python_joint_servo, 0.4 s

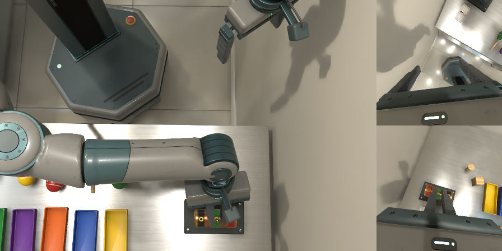R joints 85 1 -98 58 -121 79 90, 823 -8 117, 45 -23 -86, -45 -89 0, 16. L joints -39 146 33 114 124 -58 48, 544 260 280, 0 0 -100, 0 -100 0, 128. Torso joints 781. Camera 717 -18 963, -14 10 -99, 57 82 0
right.servo_j([1.490, 0.016, -1.708, 1.019, -2.106, 1.385, 1.576])
right.gripper.move(0.016)
left.servo_j([-0.679, 2.556, 0.571, 1.982, 2.165, -1.008, 0.846])
left.gripper.move(0.128)
torso.move(0.781)

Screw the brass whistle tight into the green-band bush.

right.servo_j([1.496, 0.153, -1.706, 1.204, -2.100, 1.216, 1.289])
